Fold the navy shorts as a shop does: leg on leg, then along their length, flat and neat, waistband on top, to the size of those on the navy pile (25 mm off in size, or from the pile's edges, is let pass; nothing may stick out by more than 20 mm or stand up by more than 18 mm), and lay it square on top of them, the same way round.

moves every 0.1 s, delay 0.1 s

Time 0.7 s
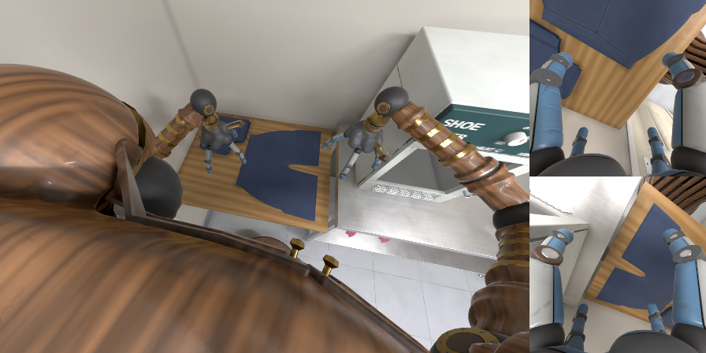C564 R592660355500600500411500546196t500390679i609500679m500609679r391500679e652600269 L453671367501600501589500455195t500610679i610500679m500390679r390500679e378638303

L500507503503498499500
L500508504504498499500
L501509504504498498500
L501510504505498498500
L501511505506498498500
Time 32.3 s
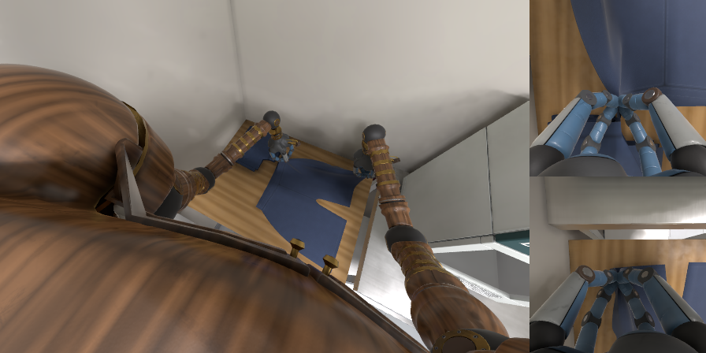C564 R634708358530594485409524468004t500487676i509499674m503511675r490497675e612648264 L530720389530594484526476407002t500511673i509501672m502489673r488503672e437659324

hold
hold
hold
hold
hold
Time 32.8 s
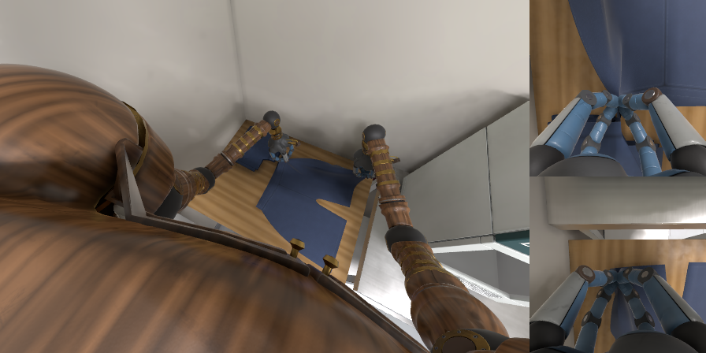C564 R634708358530594485409524468004t500488676i509499674m503511675r490497675e612648264 L530720389530594484526476407002t500511673i509501672m502489673r488503672e437659324

hold
R499495496501500499500 L499497498501500500500
R497490492502500499500 L498495496502500500500
R496487490504500499500 L497493494503499500500
R495485489504500498500 L497493493504499500500
R494485487504500498500 L497493493504500501500
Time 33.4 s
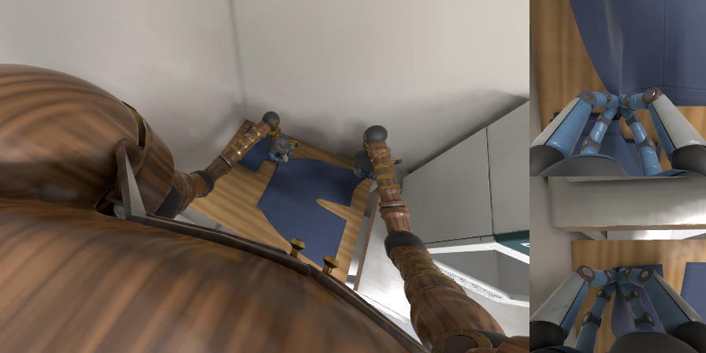C564 R632704355532594489409527469004t500488675i508499674m503511675r490497675e612650260 L530718387531594488527479406002t500511673i509501672m502489673r488503672e436660321

R494485487505500498500i473502478 L497492493504500501500
R493485486505500498500 L497492493504500501500
R492484484505500498500 L496492493505500501500
R492484483505500497500 L496492492505500500500
R492485483505500497500 L497492491505500500500
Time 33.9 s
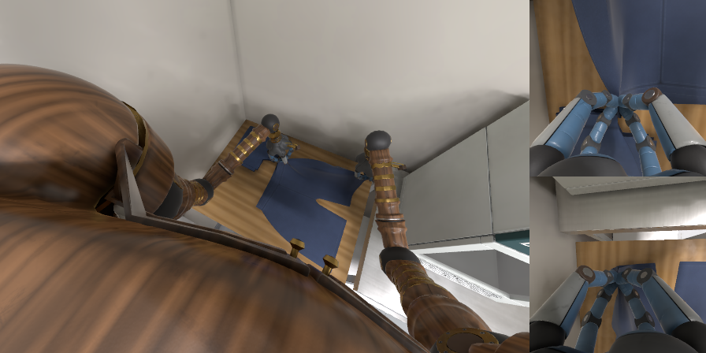C564 R629695348535594499410534472004t500488676i507499673m503512675r490497675e608657249 L528714384530595496527488405002t500511673i509501672m502489673r488503672e436664313

R492486483505500498500 L496492492505500501500e498505487
R492488483505500498500 L496493492505500500500e499505487
R492489483505501497500 L496494492505500500500e501505484
R491489483504500497500 L497493493505499501500e503505484
R492489484504500498500 L497494493505499501500e503504486
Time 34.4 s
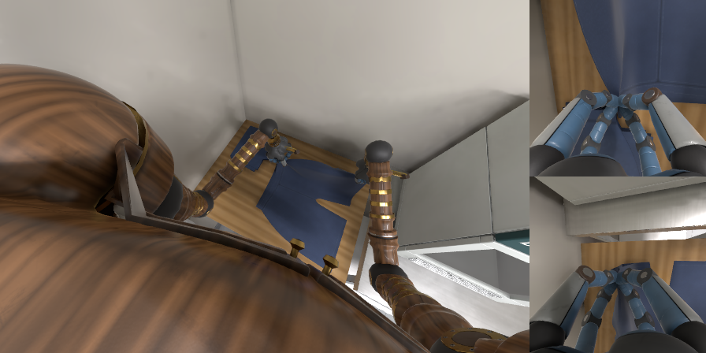C563 R624687339540591510412541476005t500488676i507499673m503512675r490497675e598665236 L526709381530595507528499404002t500511673i509501672m502489673r489503672e437668301

R493491485504500498500 L497495493504500500500
R493493487503500498500 L497495494503500500500
R494495489502500499500 L497496495503500501500
R496497493 Li474499480
R499499497500501499500
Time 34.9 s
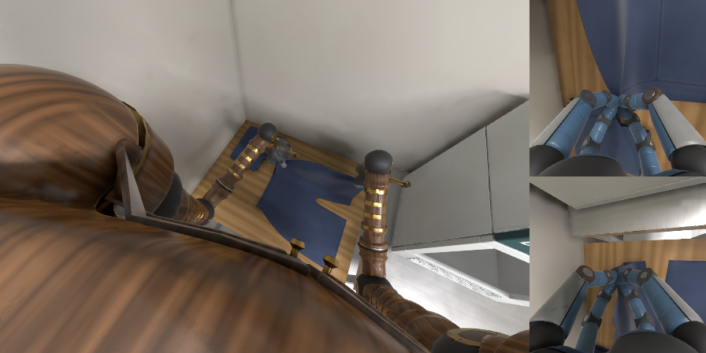C563 R621684333542590515413544478005t500488676i506499673m503512675r490497674e589669230 L525707379530595513528505404002t500511673i509501672m502489673r489503672e437670295

hold
hold
hold
hold
hold
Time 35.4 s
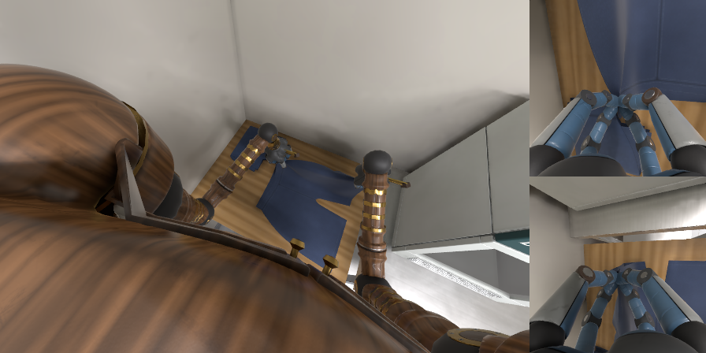C563 R621684333543589515413545479005t500488676i506499673m503512675r490497675e589669230 L525708379529595513528504404002t500511673i509501672m502489673r489503672e437669295

L499499498500500499500
hold
hold
hold
hold
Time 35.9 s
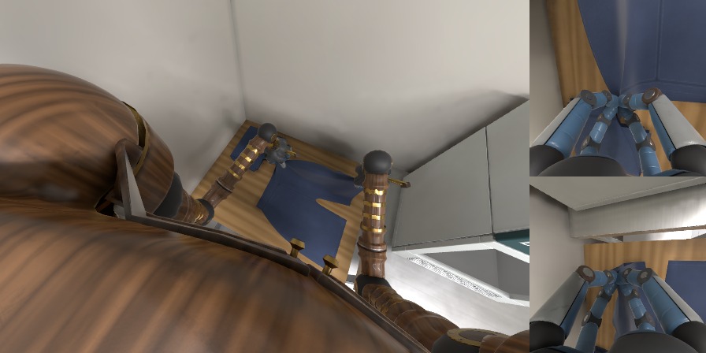C563 R621684333543589515413545479005t500488676i506499673m503512675r490497674e589669230 L525707379530594513528504404002t500511673i509501672m502489673r489503672e437670295

hold
hold
hold
hold
hold
hold
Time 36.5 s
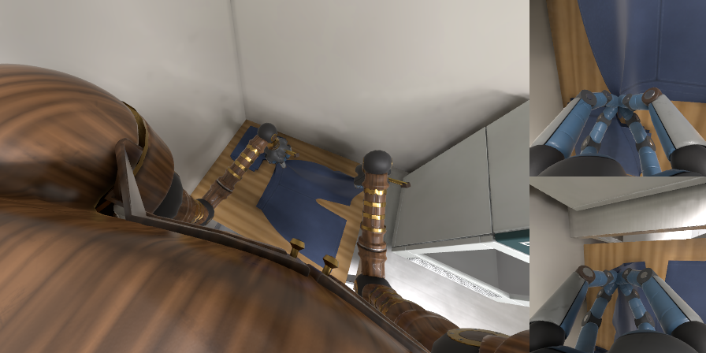C563 R621684333543589515413545479005t500488676i506499673m503512675r490498675e589669230 L525707379530594513528504404002t500511673i509501672m502489673r489503672e437670295

hold
hold
hold
hold
hold
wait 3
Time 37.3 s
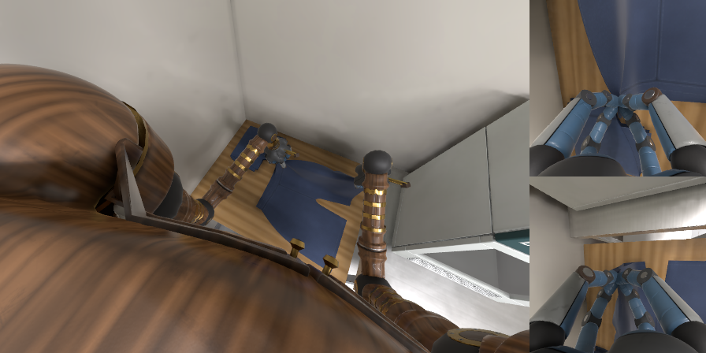C563 R621684333543589515413545479005t500488676i506499673m503512675r490498674e589669230 L525707379530594513528504404002t500511673i509501672m502489673r489503672e437670295

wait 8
B493500500
B479500500
B464500500
B453500500
B446500501
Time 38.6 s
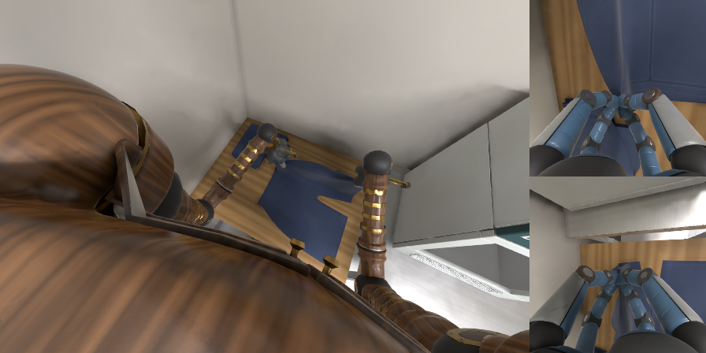C564 R620684331542589514413545478005t500488676i506499673m503512675r490498674e585669224 L524708377530595512528504404002t500511673i509501672m502489673r489503672e434670289

B446500501
B452500500
B462500500
B476500500
hold
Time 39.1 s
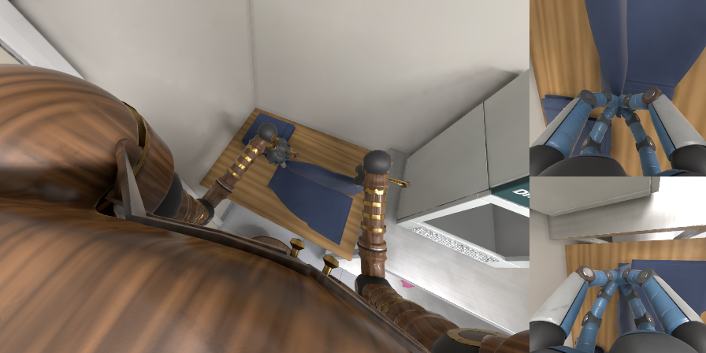C563 R622684335543589515413545479005t500488676i506499673m503512675r491498674e590668232 L526707380530594513528504404002t500511673i509501672m502489673r489503672e439670297

L501501502
hold
hold
hold
hold
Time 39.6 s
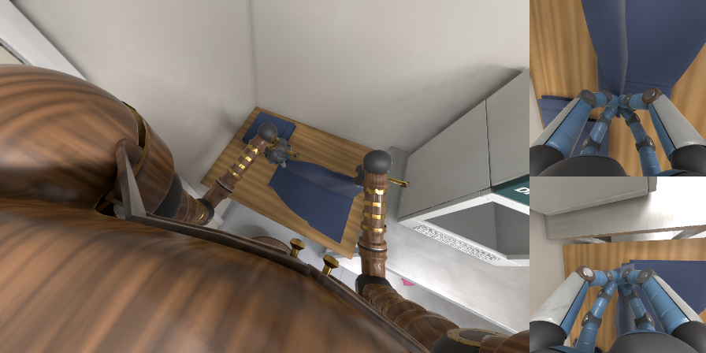C564 R621685333543589514413545478005t500488676i506499673m503512675r491498674e588668229 L525708379530595512528504404002t500511673i509501672m502489673r489503672e437669294

hold
hold
hold
hold
hold
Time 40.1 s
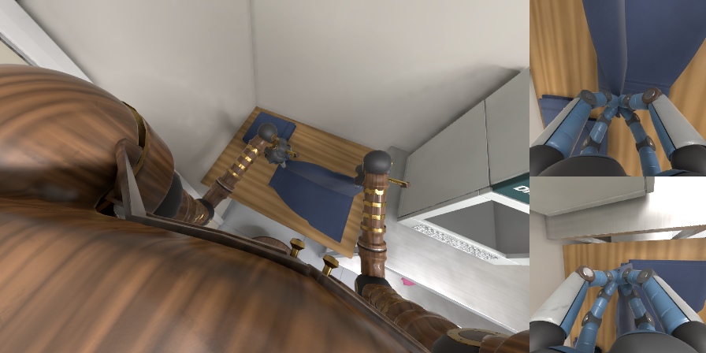C563 R621684333543589515413545479005t500488676i506499673m503512675r491498674e589669230 L525708379530594513528504404002t500511673i509501672m502489673r489503672e437670295

hold
hold
hold
hold
hold
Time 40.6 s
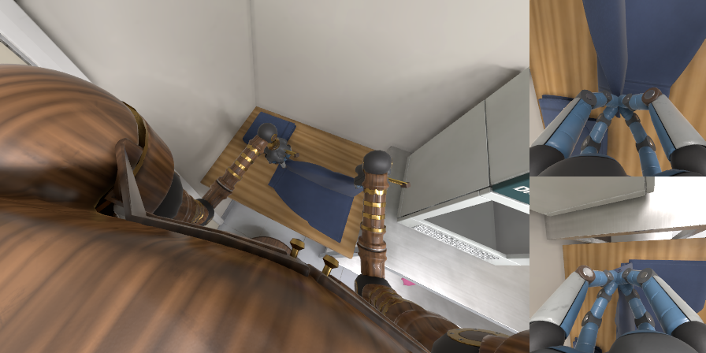C563 R621684333543589515413545479005t500488676i506499673m503512675r491498674e589669230 L525707379530594513528504404002t500511673i509501672m502489673r489503672e437670295

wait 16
R500499500 L500499500 B499500500
R501499501 L501499501 B497500500
R502499503 L501499502 B495500500
R502499504 L501499504 B494500500
R503499505 L503499506 B492500500
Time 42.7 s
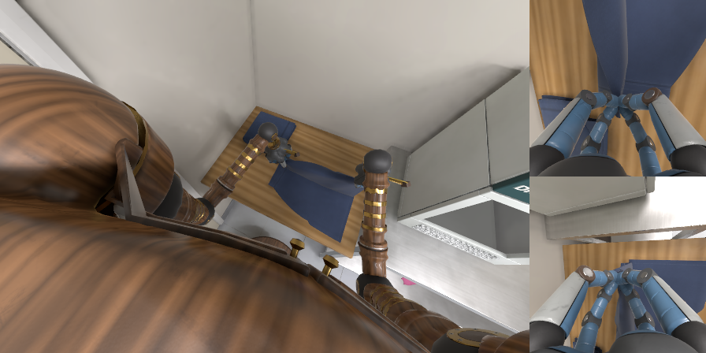C564 R621684335543589514413545478005t500488676i506499673m503512675r491498674e591668231 L526707380530595513528504404002t500511673i509501672m502489673r489503672e437669296

R505499507 L504499508 B490500500
R505499509 L505499509 B489500500
R506499510 L505499510 B488500500
R506499511 L505499511 B486500500
R506499511 L505499511 B485500500
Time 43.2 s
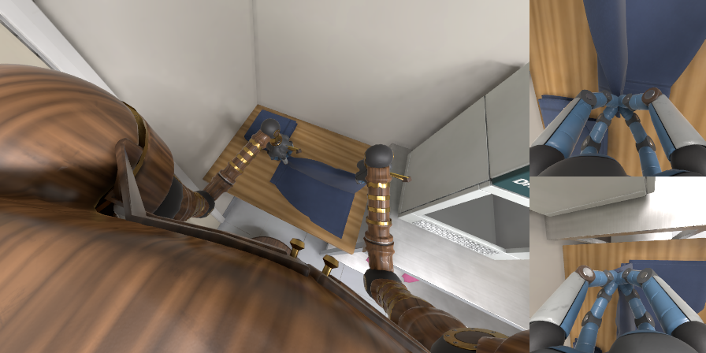C564 R624684340543589514413545478005t500488676i506499673m503512675r491498674e598665235 L529708386530595512528504404002t500511673i509501672m502489673r489503672e436667305

R506499511 L506499512 B485500500
R506499512 L507499513 B485500500
R507499513 L506499513e498491522 B484500500
R507499514 L506499513e498491521 B484500500
R507498513 L506499513e501492519 B485500500
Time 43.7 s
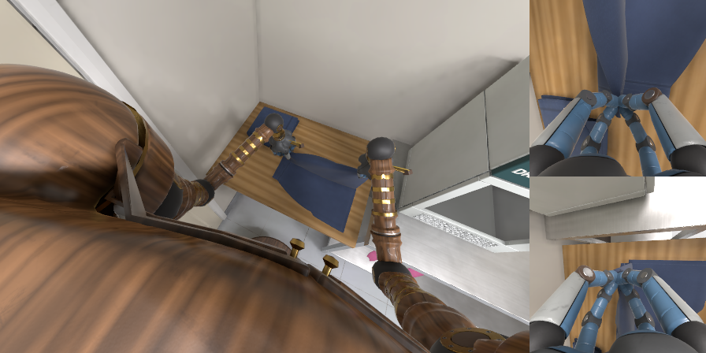C564 R628684347543589514413545479005t500488676i506499673m503512675r491498674e603662241 L532708392530595512528504404002t500511673i509501672m502489673r489503672e436663314

R507498512 L506499512e502492518 B485500500
R506500511 L506499512 B485500500
R506499510 L506498512 B486500500
R505499510 L505498510 B487500500
R505499510 L504499509 B489500500
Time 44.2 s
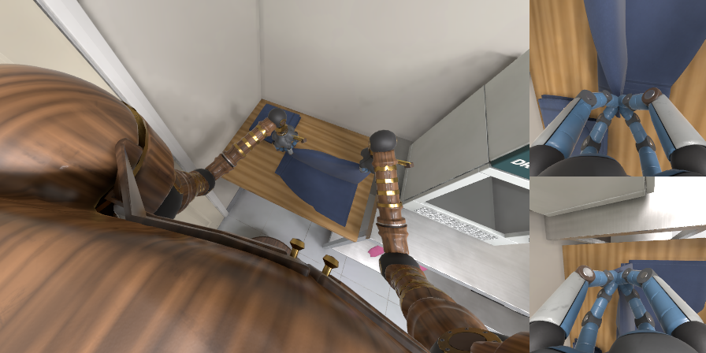C564 R632684355543589514413545479005t500488676i506499673m503512675r491498674e609657247 L536707400530595512528504404002t500511673i509501672m502489673r489503672e437659324

R505499508 L504499508 B490500500
R504499506 L504499507 B491500500
R503499504 L503499505 B493500500
R502498503 L501499503 B495500500
R501499502 L501499501 B496500500
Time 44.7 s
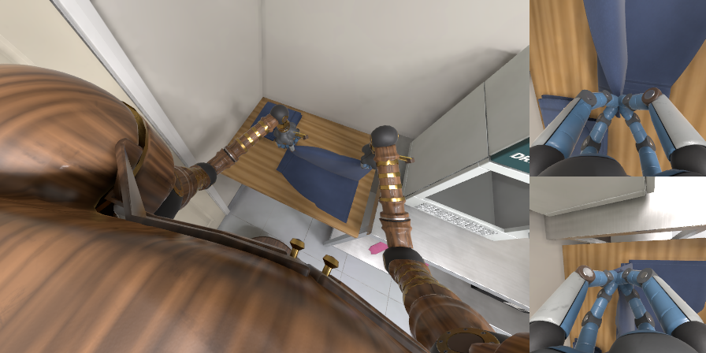C564 R634684359543589514413545479005t500488676i506499673m503512675r491498674e611655250 L539707405530595513528504404002t500511673i509501672m502489673r489503672e439657328

R500499501 L500499500
hold
hold
hold
L500499499
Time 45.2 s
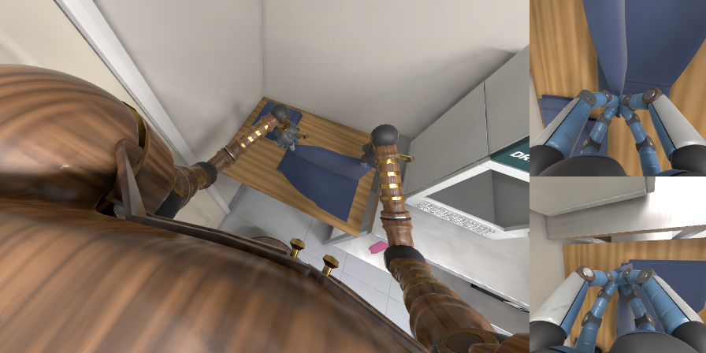C564 R634684360543589514413545479005t500488676i506499673m503512675r491498674e611655251 L539708405530594513528504404002t500511673i509501672m502489673r489503672e439657329

hold
hold
hold
hold
hold
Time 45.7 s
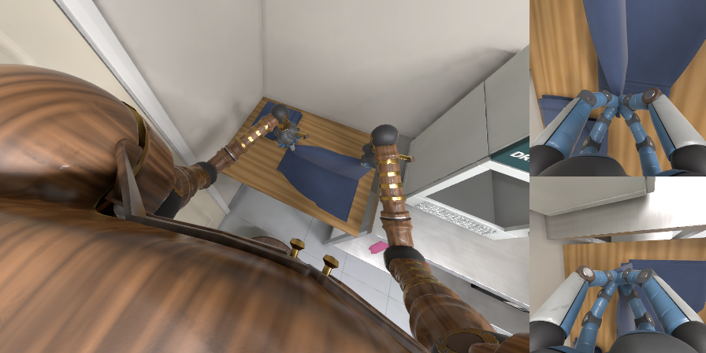C564 R634684359543589515413545479005t500488676i506499673m503512675r491498674e611655250 L539708405530594513528504404002t500511673i509501672m502489673r489503672e439656328

hold
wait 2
Re496501503
Re488505504
Re483507505
Re483506505
